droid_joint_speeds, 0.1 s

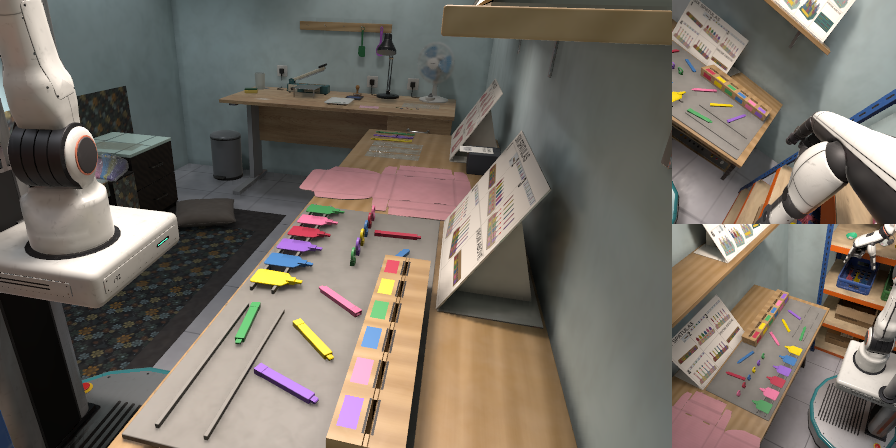R joints 79 -2 97 9 95 -113, 278 -412 1154, 0 0 -100, 100 0 0, 97, tips 21 -16 175, 22 143 178, 9 62 105, -14 57 93, -30 55 85. Torso joints 472. Base. Camera 743 -712 1315, -18 89 -42, 98 21 3

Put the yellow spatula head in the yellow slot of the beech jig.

[-0.07, -0.01, 0.09, -0.04, 0.06, 0.00, 0.36, 0.000, 0.060, 0.000, 0.000, -0.050, 0.000, 0.000, 0.000, 0.000, 0.000, 0.000, 0.000, 0.000, 0.000, 0.000, 0.000, 0.000, 0.000, 0.00]
